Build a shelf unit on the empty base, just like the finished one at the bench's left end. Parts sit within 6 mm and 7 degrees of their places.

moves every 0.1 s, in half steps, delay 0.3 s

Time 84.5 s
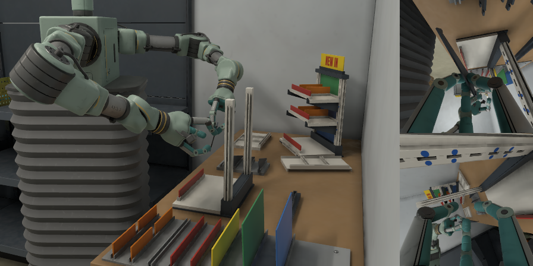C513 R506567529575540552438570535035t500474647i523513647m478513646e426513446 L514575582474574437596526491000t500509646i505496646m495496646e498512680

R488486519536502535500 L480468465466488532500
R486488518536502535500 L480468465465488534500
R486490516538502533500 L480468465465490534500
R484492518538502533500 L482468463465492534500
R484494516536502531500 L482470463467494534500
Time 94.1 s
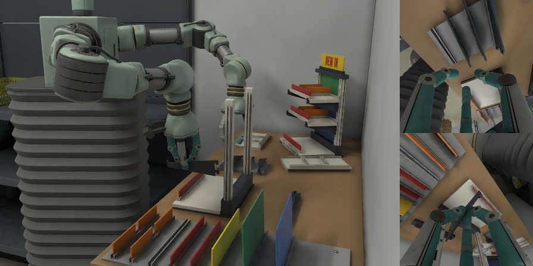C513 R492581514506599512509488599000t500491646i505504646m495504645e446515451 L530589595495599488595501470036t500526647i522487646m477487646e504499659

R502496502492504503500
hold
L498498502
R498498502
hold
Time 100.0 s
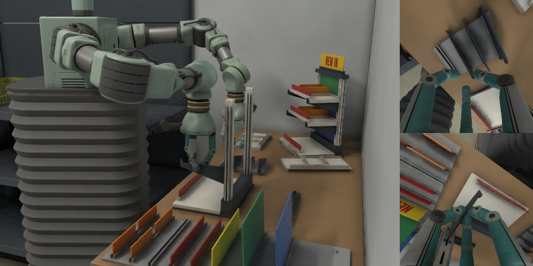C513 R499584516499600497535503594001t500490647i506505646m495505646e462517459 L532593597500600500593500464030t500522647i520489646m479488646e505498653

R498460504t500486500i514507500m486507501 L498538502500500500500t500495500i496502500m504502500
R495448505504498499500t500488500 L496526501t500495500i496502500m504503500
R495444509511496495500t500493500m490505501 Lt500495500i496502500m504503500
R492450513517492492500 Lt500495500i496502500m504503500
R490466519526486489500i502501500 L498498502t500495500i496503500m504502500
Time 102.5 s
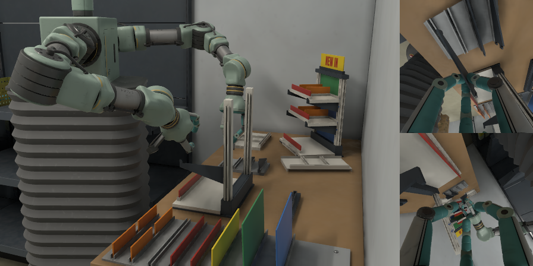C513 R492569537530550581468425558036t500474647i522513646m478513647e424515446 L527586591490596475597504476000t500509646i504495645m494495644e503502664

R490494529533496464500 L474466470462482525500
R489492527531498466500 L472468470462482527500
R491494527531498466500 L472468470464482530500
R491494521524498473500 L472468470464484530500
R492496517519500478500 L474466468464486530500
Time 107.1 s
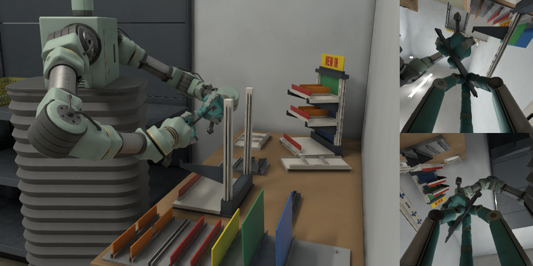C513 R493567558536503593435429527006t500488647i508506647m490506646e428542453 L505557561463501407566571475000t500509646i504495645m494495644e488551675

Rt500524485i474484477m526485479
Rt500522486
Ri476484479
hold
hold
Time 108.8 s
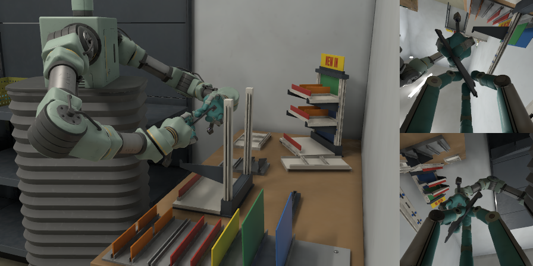C513 R493567558536503593435429527000t500491646i504504645m494504644e428542453 L505557561463501407566571475020t500519646i515491646m485491646e488551675

R493496489500500502500 L508496529i501500500
R490494481498498504500 L515496544502500498500
R486490466493498507500 L521498555507500493500
R482486451486498514500 L523498559512502485500
R480482439479498522500 L523500557519504476500
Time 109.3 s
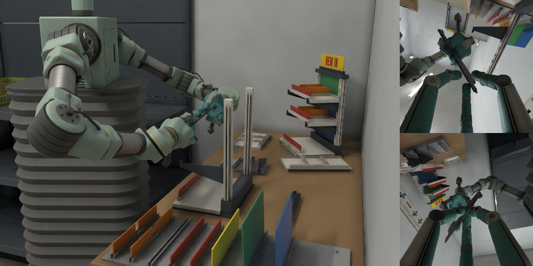C513 R493566557536503593436429527000t500491646i504504645m494504644e427541453 L506557564463502407566571475022t500519647i516491646m484490646e487550677

R481478429472496527500 L522500551526506471500
R488482424468496530500 L522500545531508466500
R497488425466496532500 L523502541533508464500
R507498430464498532500 L525502540533510464500
R516506440462498531500 L525504538535512464500
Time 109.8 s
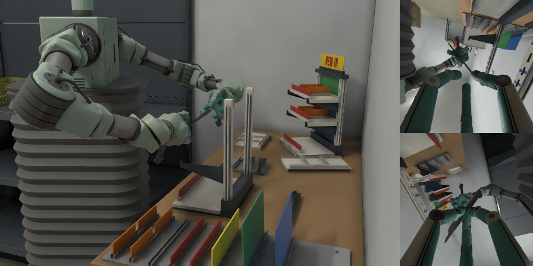C513 R490564546533519593444425535000t500491646i504504645m494504644e425526448 L510558574462517409574564481022t500519647i516491646m484490646e489542683

R520514450460500529500 L530506536535512464500
R525522465458502529500 L530506534535514464500
R527526481458506527500 L532508530533514466500
R527526497456510527500 L533508526533516466500
R523526513459512525500 L533508522535516466500
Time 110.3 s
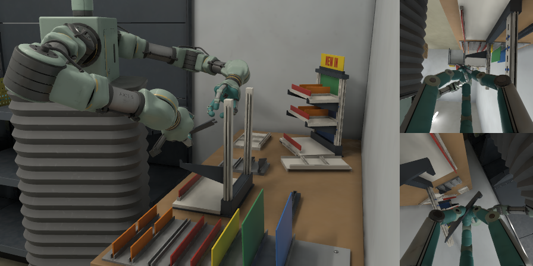C513 R492566532523548584460426554000t500491646i504504645m494504644e423513445 L516560582464547420588547488022t500519647i516491646m484490646e493527685

R521524529459514523500 L532508520535518466500e523430463
R517524540459516523500 L532506518536518468500
R518520551459518521500 L530508514536518468500
R519518559459520521500 L531508512536518468500
R522516565459522519500 L527508509536518468500
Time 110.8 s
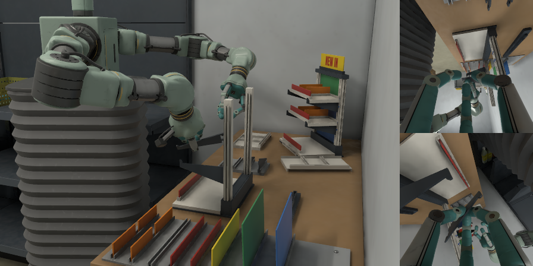C513 R497573533517574565477439576000t500491646i504504645m494504644e433517447 L524563588470573438595527487022t500519647i516491646m484490646e498513681

R523514571457522519500 L525506509536518470500
R527512576458522517500 L523508507538518473500
R530512578458522517500 L521510507538518473500
R536512581458522515500 L519512506540518475500
R538512579460522515500 L517512506540518475500
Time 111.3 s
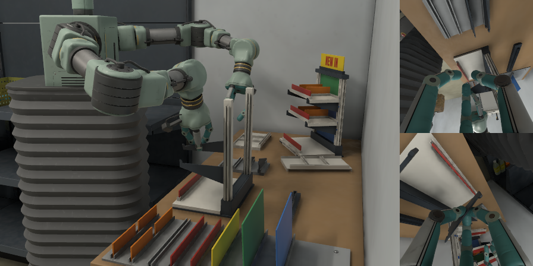C513 R502578546511593536498465593000t500491646i504504645m494504644e464523462 L531566591483592465597509478022t500519647i516491646m484490646e502498669

R539510576460520513500 L515512508537518479500
R532508563466516512500 L511510507533514482500
R524506547475512509500 L507508507524510487500
R514502530485506504500 L501504504515506492500
R506500515 L500502502
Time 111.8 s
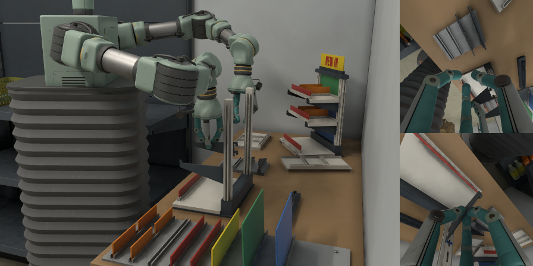C513 R509581559504599509513490599000t500491646i504504645m494504644e486522483 L535569592495599491595501468022t500519647i516491646m484490646e504491658

L498498500
R498498502
R498498502500500500500
hold
hold
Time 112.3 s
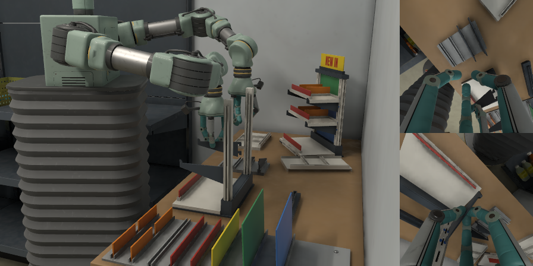C513 R512582564502600500517500599000t500491646i504504645m494504644e494520496 L537571593500600500593500464022t500519647i516491646m484490646e504488652

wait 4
R504496497498500504500
R511494495497500506500
R513494494
R511496495499500504500
R506498497
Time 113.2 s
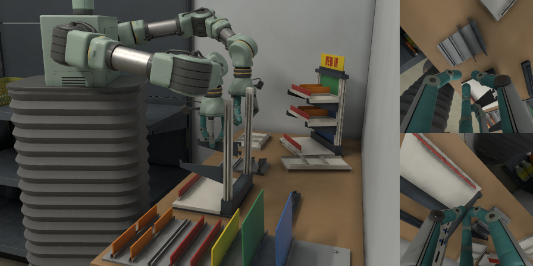C513 R512582564501600500517500599000t500491646i504504645m494504644e494520496 L537571593500600500593500464022t500519647i516491646m484490646e504489652

R506498497
R502496498
R500496498
R498496498
hold
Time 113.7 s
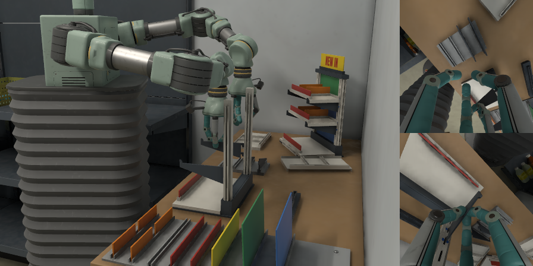C513 R514581563498600499517501599000t500491646i504504645m494504644e494519496 L537571593500600500593500464022t500519647i516491646m484490646e504488652

R500498500500504500500
R501498504500508500500
R505498509500514500500
R504496513500516500500
hold
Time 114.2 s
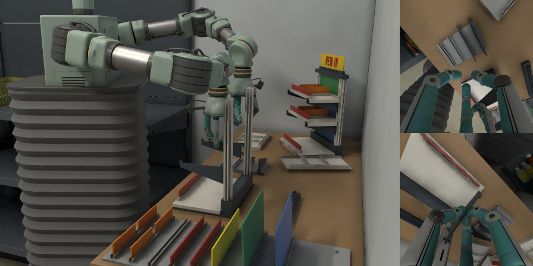C513 R514581562498600499517501598000t500491646i504504645m494504644e494519496 L537571593500600500593500464022t500519647i516491646m484490646e504488652

hold
R498498502498502498500
hold
hold
R498496502500500500500
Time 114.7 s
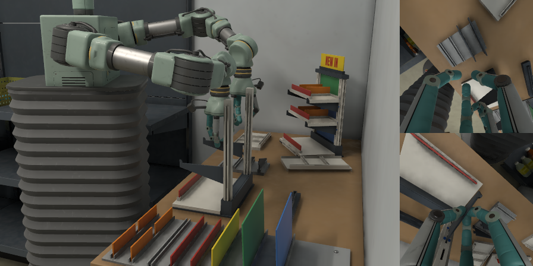C513 R516581564498600499526501597000t500491646i504504645m494504644e495519497 L537571593500600500593500464022t500519647i516491646m484490646e504488652

hold
hold
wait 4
R503498504500508500500
R507496507502514500500
R513496510502520502500
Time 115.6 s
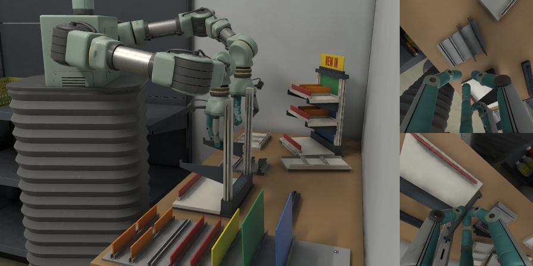C513 R516581564498600499526501597000t500491646i504504645m494504644e495519498 L537571593500600500593500464022t500519647i516491646m484490646e504488652

R513496510502518502500
R511496507
R507498505500506502500
R504502501
R500506500500502500500
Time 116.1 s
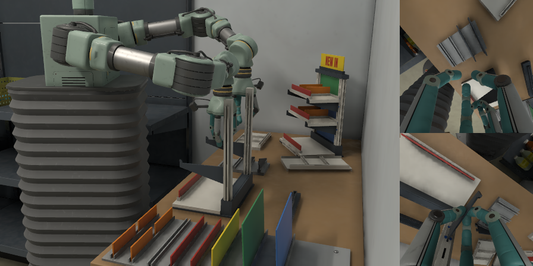C513 R518581565497600500535501594000t500491646i504504645m494504644e495520499 L537571593500600500593500464022t500519647i516491646m484490646e504488652

R496508499
R496508501500500498500
R496506501
R496504501499500496500
R496502501
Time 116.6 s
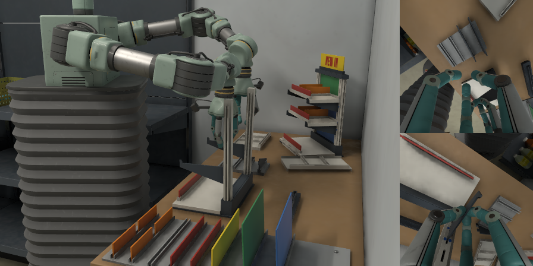C513 R518582565497600500537501593000t500491646i504504645m494504644e495521500 L537571593500600499593500464022t500519647i516491646m484490646e504488652

hold
hold
hold
hold
hold
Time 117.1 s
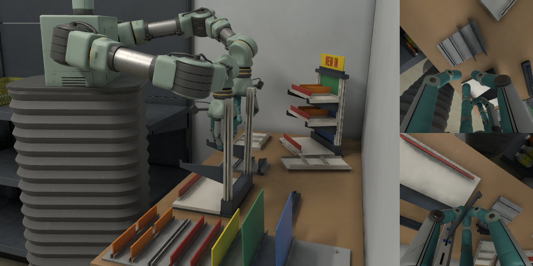C513 R518583565498600500537501593000t500491646i505504645m494504644e495522500 L537571593500600500593500464022t500519647i516491646m484490646e504488652

hold
Rt500511494i487491490m513492491 Lt500509500i508496500m492496500
Rt500501500i499500500m501500500 Lt500512500i510494500m490494500
Rt500498500i501501500m499501500
Rt500498500i502501500m498501500 Lt500505500
Rt500497499i503501499m497501499
Rt500493500i508504500m494503500
Rt500492500i508504500m493503501
Rt500495501i507503501
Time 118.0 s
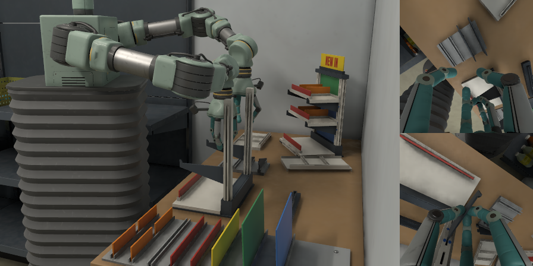C513 R518583565498600500537501593004t500488646i507506646m492506645e495522500 L537571593500600500593500464044t500531647i526485647m474485646e504489652

Rm496501501
Ri502500501
R498494502 L497498506500498500500
R498486502m499501501 L494500513502494500500
R498474500i501500500 L490504529502484500500
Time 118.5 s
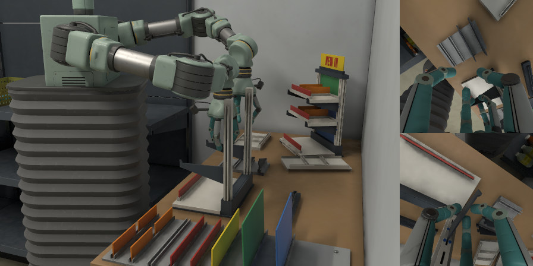C513 R518584565498600500537501593020t500481647i515510646m485509646e495522500 L537571593500600500593500464045t500531647i526485647m474484646e504488652

R496458498 L484508546502472500500
R493446489 L480512564502462500500
R485438474 L478514576502456502500
R476440449 L477514584502452502500
R465446425 L475516586502450502500
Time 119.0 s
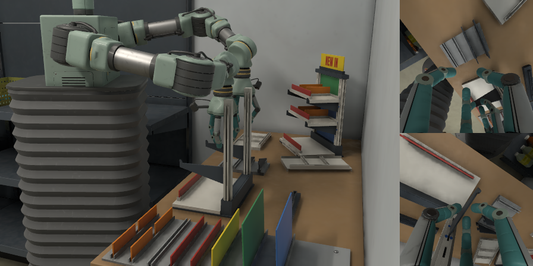C513 R518579565499600500537501593022t500481647i516510647m484510647e495519499 L535572598500600501597500474045t500531647i526485647m474484646e503488658

R458452404 L475516584504450501500
R453454393 L473516583504450501500
R450456387 L475516584504452501500
R450456387 L475516586504450501500
R451460393 L477516586504450501500
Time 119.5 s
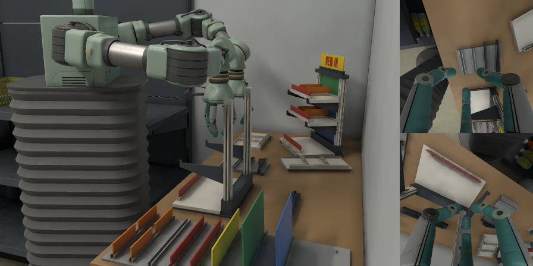C513 R513568552499600500537501593022t500481647i517510647m484510647e488511484 L531575615498600502600502508045t500531647i526485647m474484646e500490673

R456462402 L477516586504450501500e472506559
R462468419e433472439 L477516586504450501500e481500536
R471476440 L475516584504450501500e468510558
R480484463 L475514584504450501500e469514556
R490490483 L475516586504452501500
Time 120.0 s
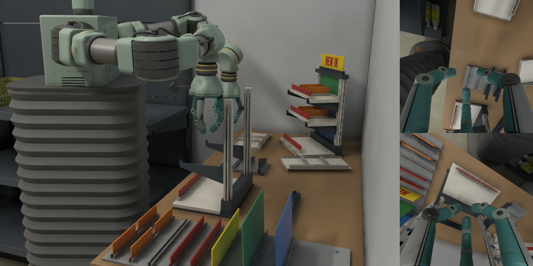C513 R503560530499600500537500593022t500481647i517510647m484510647e471506466 L526579633497600504590501543045t500531647i526485647m474484646e494491687

L477518588506452501500
L477518588506450499500
L475516586506450499500
L475516584504450499500
L475516584504450499500
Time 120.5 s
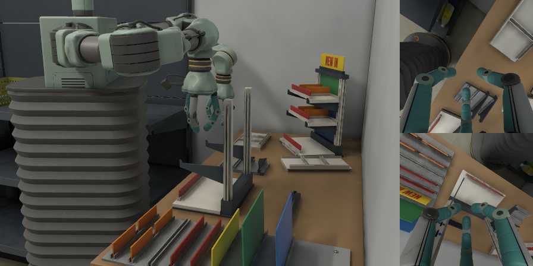C513 R500558523499600500537501593022t500481647i517510647m484510647e467504462 L522582648495600505573500569045t500531647i526485647m474484646e488493697

L475516584504450499500
L475516584506450499500
L477516584506452499500
L477516584506452499500
L477516584506452497500e453524540
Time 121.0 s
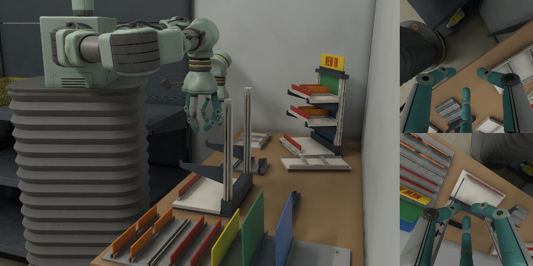C513 R500558523498600500537501593022t500481647i517510647m484510647e467504462 L517587667494600507540496592045t500531647i526485647m474484646e476497711

L475516584506450497500e451526540
R498498500 L475516584506450497500
L475514584506450497500
L477516584506452497500
L477516584506452497500
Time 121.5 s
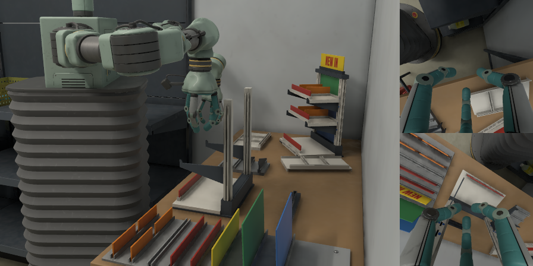C513 R500558523498600500537501593022t500481647i517510647m484510647e467504462 L513590683493599508510492599045t500531647i526485647m474484646e468500718

L477516584506450497500
L475514584508450497500
L475516584508450497500
L476514580508452497500
L478514576506456497500
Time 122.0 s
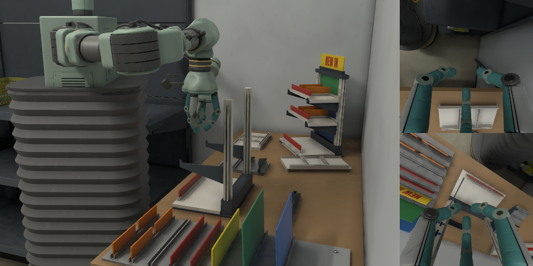C513 R500558523498600500537501593022t500481647i517510647m484510647e467504462 L509594701492599510474488596045t500531647i526485647m474484646e457504725

L480512564506462497500
L486508549504472497500
L490502529502482498500
hold
L498498504
